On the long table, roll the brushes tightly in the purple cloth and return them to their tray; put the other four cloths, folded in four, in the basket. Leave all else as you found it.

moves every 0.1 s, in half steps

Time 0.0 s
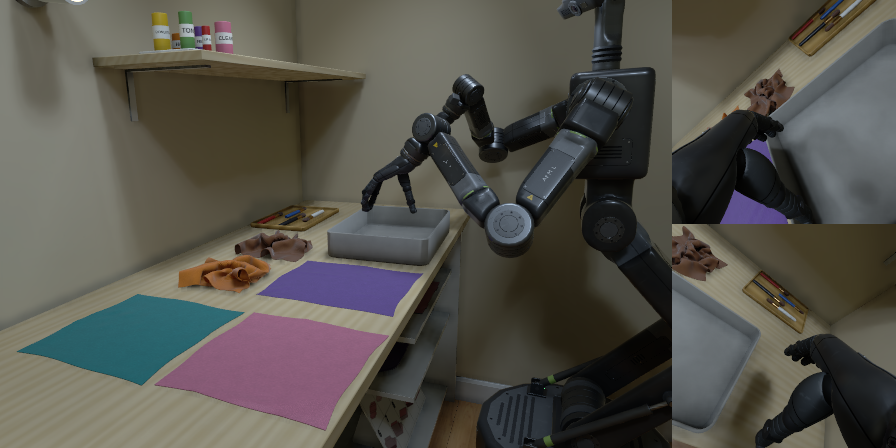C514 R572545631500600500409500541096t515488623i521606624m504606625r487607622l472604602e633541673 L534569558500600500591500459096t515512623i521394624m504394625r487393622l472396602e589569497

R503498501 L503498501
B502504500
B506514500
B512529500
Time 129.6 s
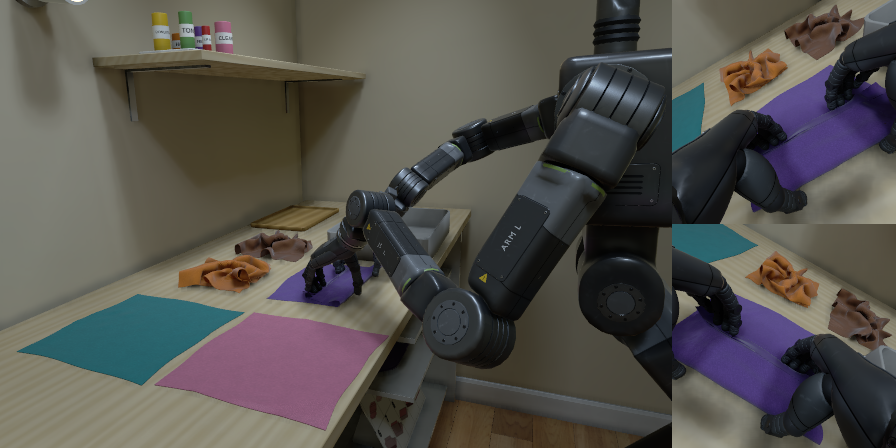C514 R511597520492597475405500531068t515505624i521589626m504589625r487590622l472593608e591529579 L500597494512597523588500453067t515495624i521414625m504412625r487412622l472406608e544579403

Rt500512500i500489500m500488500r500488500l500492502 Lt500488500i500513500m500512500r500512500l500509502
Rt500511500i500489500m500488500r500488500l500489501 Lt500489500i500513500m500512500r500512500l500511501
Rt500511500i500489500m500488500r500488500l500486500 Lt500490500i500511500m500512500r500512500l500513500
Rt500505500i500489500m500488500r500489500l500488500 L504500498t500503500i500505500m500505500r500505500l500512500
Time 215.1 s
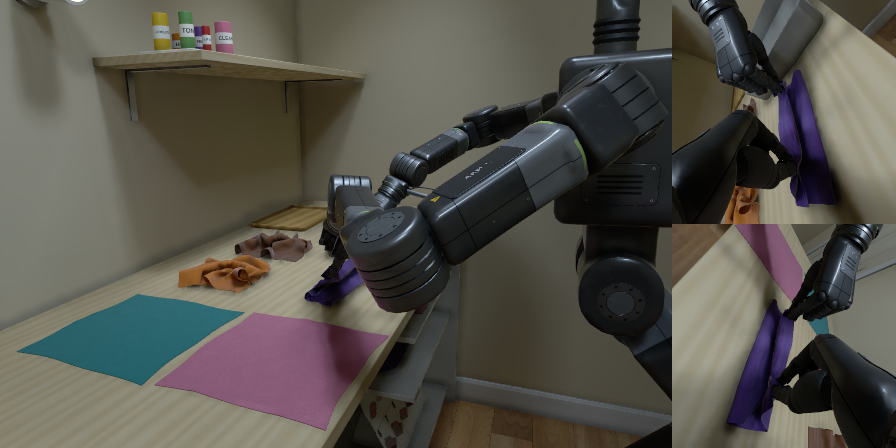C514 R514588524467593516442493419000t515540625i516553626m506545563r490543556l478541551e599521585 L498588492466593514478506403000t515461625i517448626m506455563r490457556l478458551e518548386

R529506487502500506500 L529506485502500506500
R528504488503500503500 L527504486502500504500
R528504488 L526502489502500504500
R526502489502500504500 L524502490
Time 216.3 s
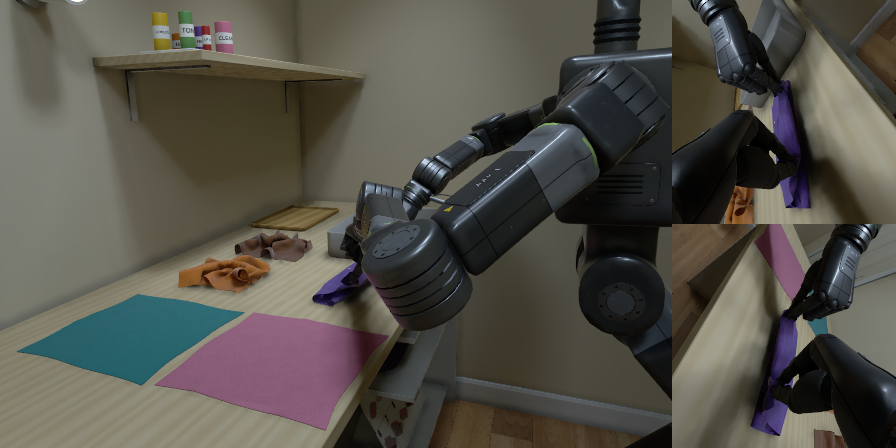C514 R524590520462591518442492419000t515540625i516553626m506545563r490543556l478541551e606526587 L508589487461591516478507403000t515461625i517448626m506455563r490457556l478458551e522550379

R504498498 L504498498
R507498497 L507496497
R512498497 L511496495
R514496496 L512496493
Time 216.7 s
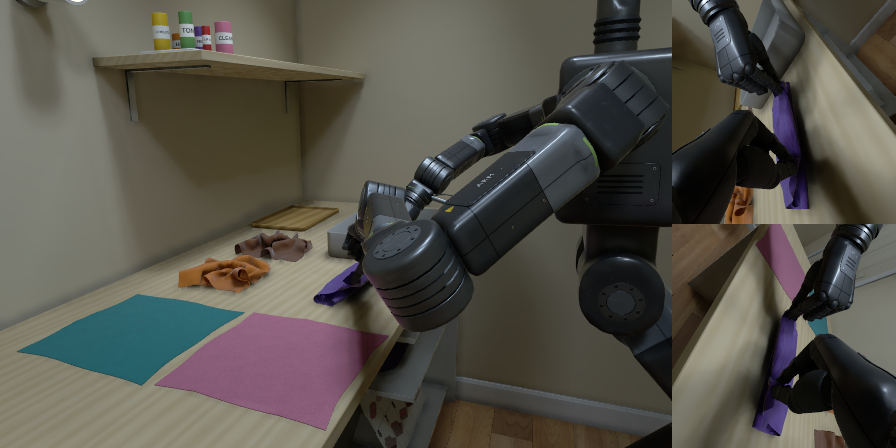C514 R525589519462591518442492419000t515540625i516553626m506545563r490543556l478541551e607526587 L510589487461591516478507403000t515461625i517448626m506455563r490457556l478458551e523550379

R515496494 L516496491
R517496493 L516496491
R517496493 L516496491
R517494493 L517496493
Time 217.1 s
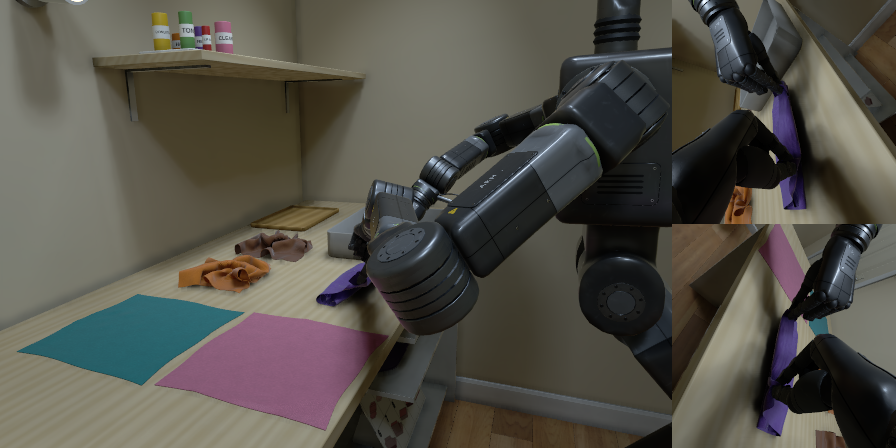C514 R528589518462591518442492419000t515540625i516553626m506545563r490543556l478541551e608527587 L513589485461591516478508403000t515461625i517448626m506455563r490457556l478458551e524550377

R517494493 L518496492
R515496494 L517496493
R515496494 L514496492
R513496494 L512496493
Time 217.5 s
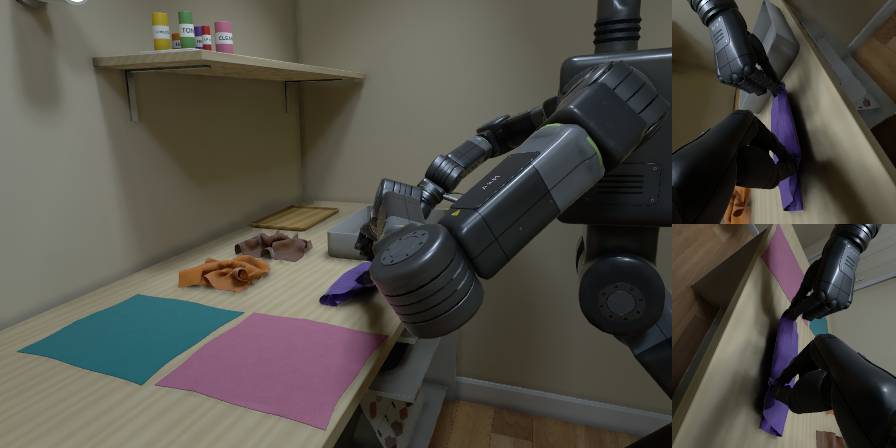C514 R531588517462591518442492419000t515540625i516553626m506545563r490543556l478541551e609528588 L516588484461591516478507403000t515461625i517447626m506455563r490457556l478458551e525551376

R509498496 L508496494
hold
L502498499
hold
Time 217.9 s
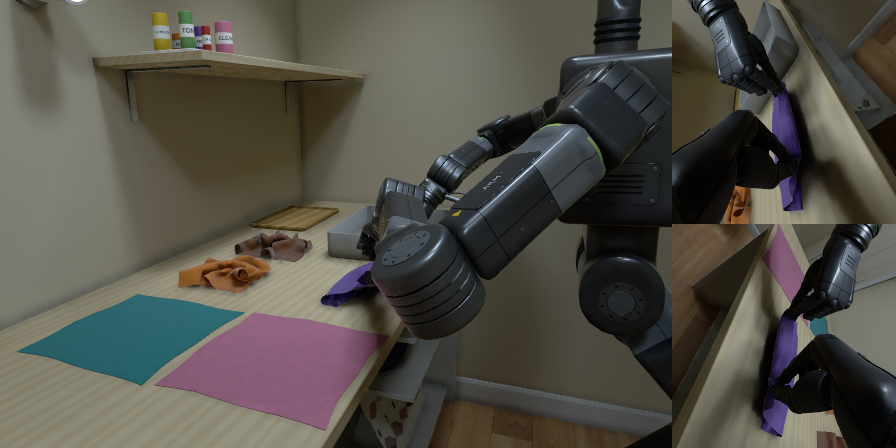C514 R532588516462591518442492419000t515540625i516553626m506545563r490543556l478541551e610528588 L516588483461591516478507403000t515461625i517448626m506455563r490457556l478458551e525551375

hold
hold
hold
hold
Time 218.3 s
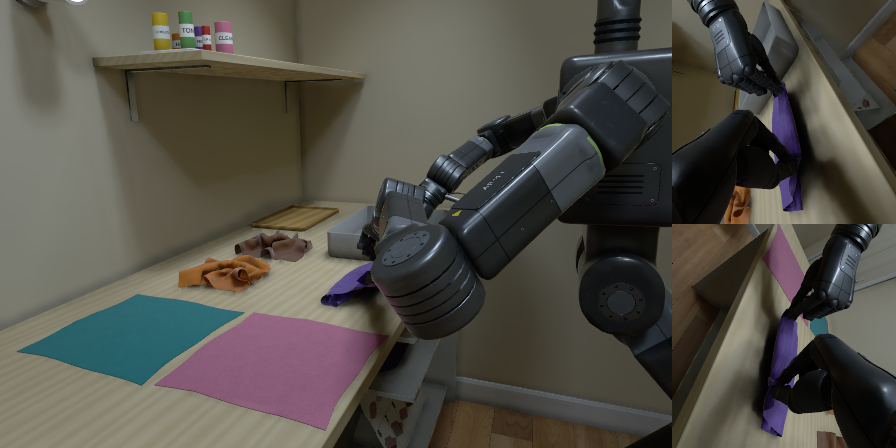C514 R532588516462591518442492419000t515540625i516553626m506545563r490543556l478541551e610528588 L517588483461591516478507403000t515461625i517448626m506455563r490457556l478458551e525551375

hold
hold
hold
hold
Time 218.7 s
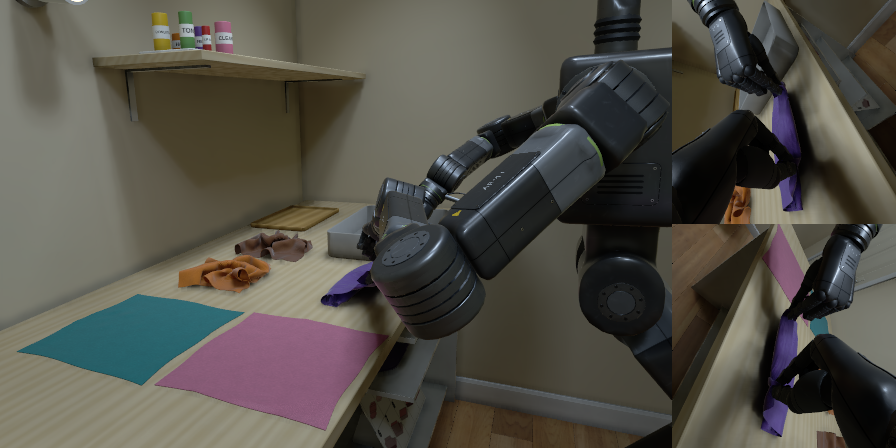C514 R532588516462591518442492419000t515540625i516553626m506545563r490543556l478541551e610528588 L516588483461591516478507403000t515461625i517448626m506455563r490457556l478458551e525551375

hold
hold
hold
hold
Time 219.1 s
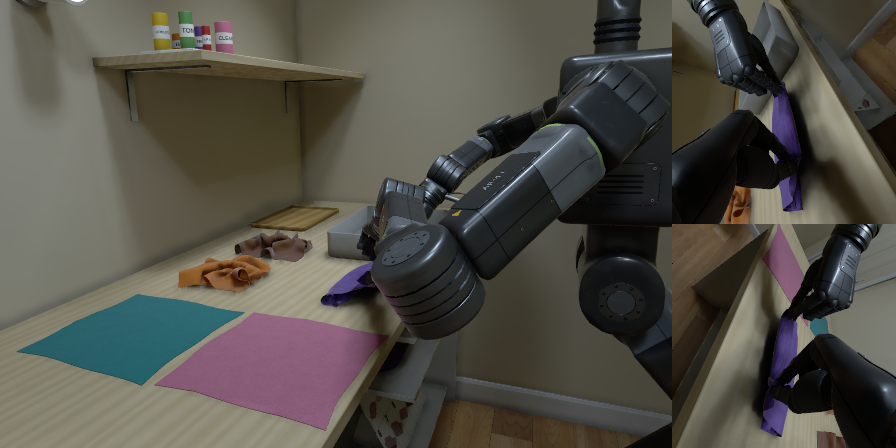C514 R532588516462591518442492419000t515540625i516553626m506545563r490543556l478541551e610528588 L516588483461591516478507403000t515461625i517448626m506455563r490457556l478458551e525551375

hold
hold
hold
hold
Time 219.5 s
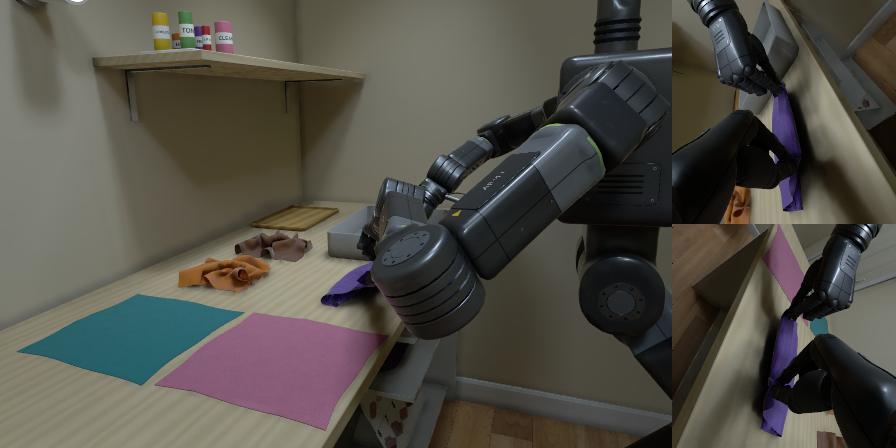C514 R532588516462591518442492419000t515540625i516553626m506545563r490543556l478541551e610528588 L516588483461591516478507403000t515461625i517448626m506455563r490457556l478458551e525551375

hold
hold
hold
hold
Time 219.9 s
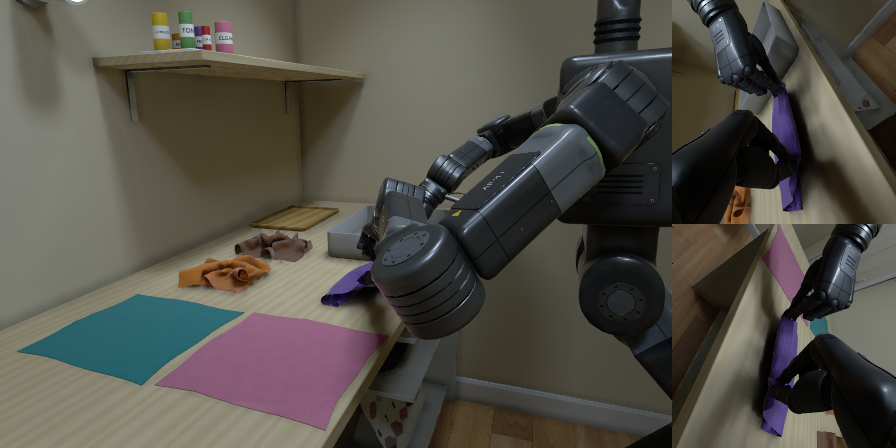C514 R532588516462591518442492419000t515540625i516553626m506545563r490543556l478541551e610528588 L516588483461591516478507403000t515461625i517447626m506455563r490457556l478458551e525551375

hold
hold
hold
hold
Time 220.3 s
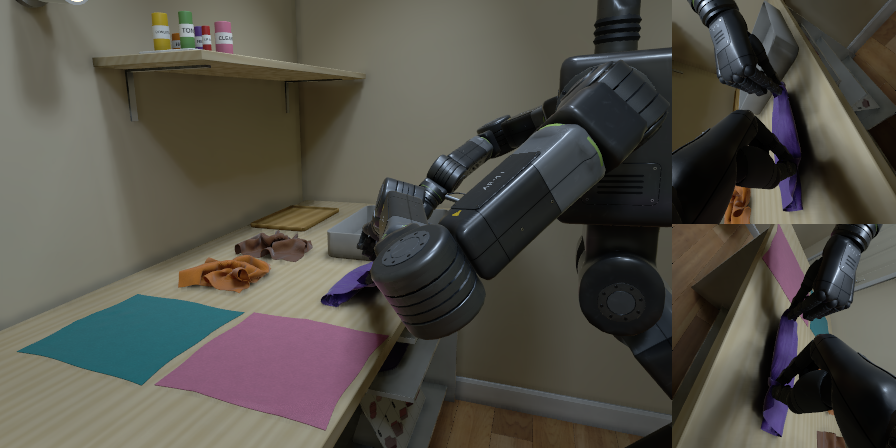C514 R532588516462591518442492419000t515540625i516553626m506545563r490543556l478541551e610528588 L516588483461591516478507403000t515461625i517447626m506455563r490457556l478458551e525551375

hold
hold
hold
hold
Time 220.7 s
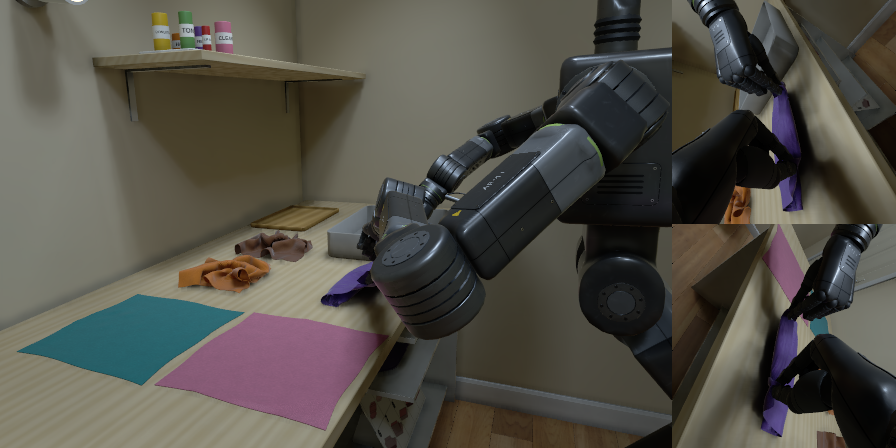C514 R532588516462591518442492419000t515540625i516553626m506545563r490543556l478541551e610528588 L516588483461591516478507403000t515461625i517447626m506455563r490457556l478458551e525551375

hold
hold
hold
hold
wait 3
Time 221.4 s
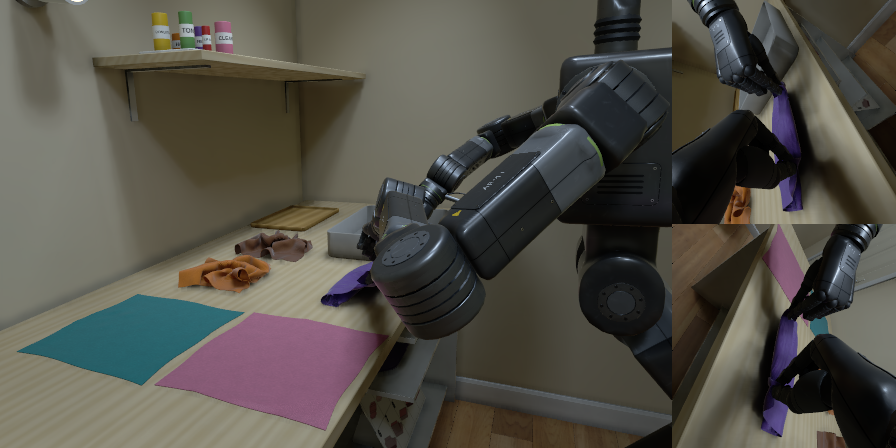C514 R532588516462591518442492419000t515540625i516553626m506545563r490543556l478541551e610528588 L516588483461591516478507403000t515461625i517447626m506455563r490457556l478458551e525551375

hold
hold
hold
R499492503502500504500 L496492500501500502500
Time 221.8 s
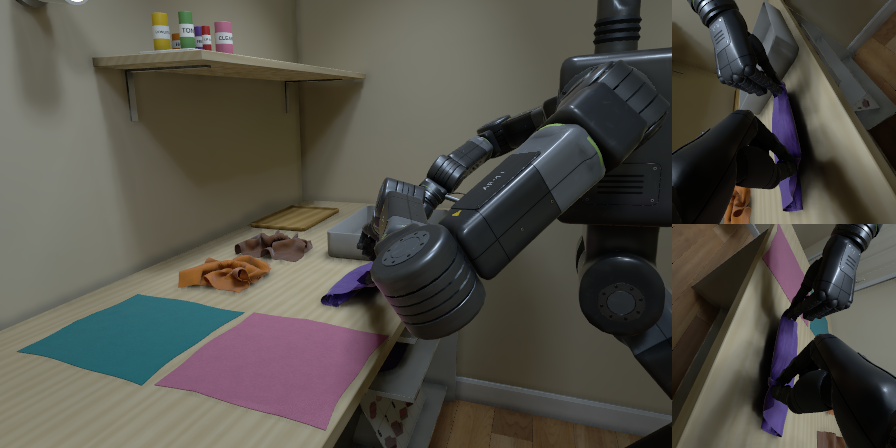C514 R532588516462591518442492419000t515540625i516553626m506545563r490543556l478541551e610528588 L516588483461591516478507403000t515461625i517447626m506455563r490457556l478458551e525551375

R493484505502500506500 L493486503502500506500
R489480505503500507500 L489480505503500507500
R487478506505500507500 L487478506503500507500
R485478506505500507500 L483476505503500507500
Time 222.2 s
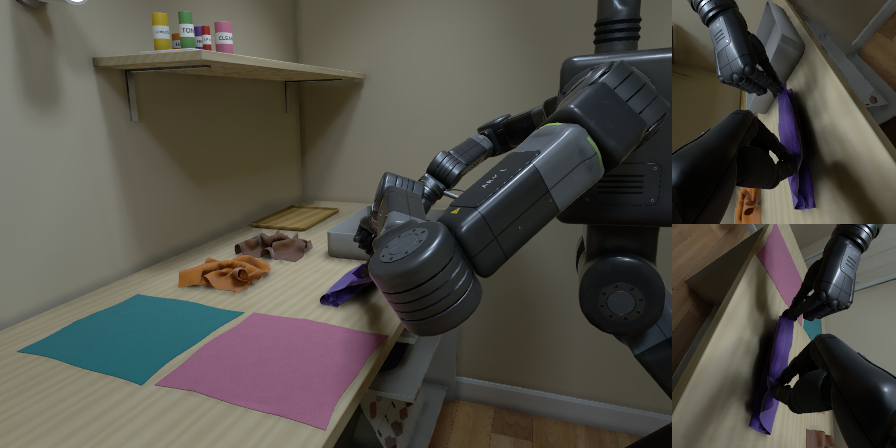C514 R529584517458588521442492419000t515540625i516553626m506545563r490543556l478541551e610527588 L514584485457588518477508403000t515461625i517447626m506455563r490457556l478458551e524550376

R482476508504500509500 L481478506504500509500
R479478511504500509500 L480480509504500509500
R479482511503500507500 L478482510503500507500
R480484509502500506500 L478482510502500506500
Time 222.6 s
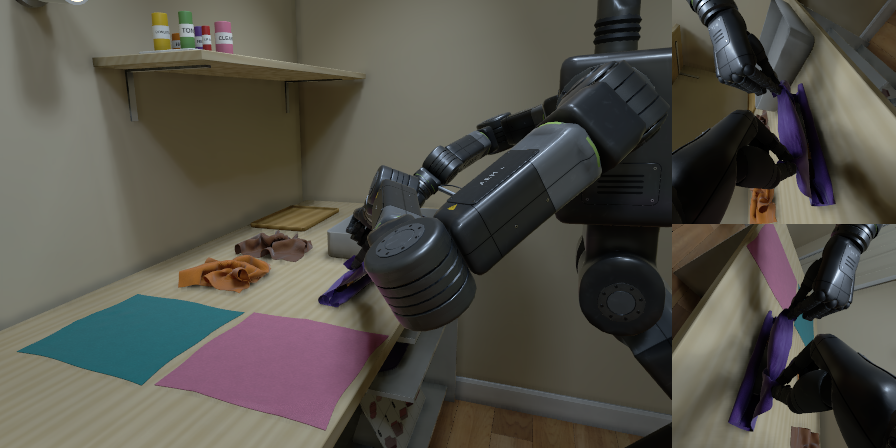C514 R525581519454586523443491418000t515540625i516553626m506545563r490543556l478541551e609526588 L510581486453586520477509403000t515461625i517447626m506455563r490457556l478458551e523549377

R482486508502500504500i506469484 L480484509502500504500
R482488508502500504500 L483488507502500504500
R484488509502500504500 L485490506502500504500
R491492504 L490492502
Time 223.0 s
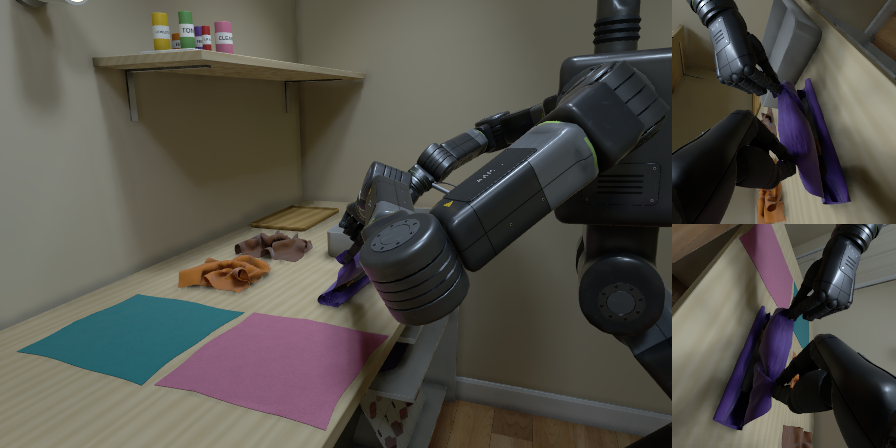C514 R521578521451584523443490418000t515540625i517553626m506545563r490543556l478541551e608525588 L506578488450584521476510403000t515461625i517447626m506455563r490457556l478458551e522548378

hold
R502498499
hold
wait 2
R492498506498500496500 L491498504498498496500
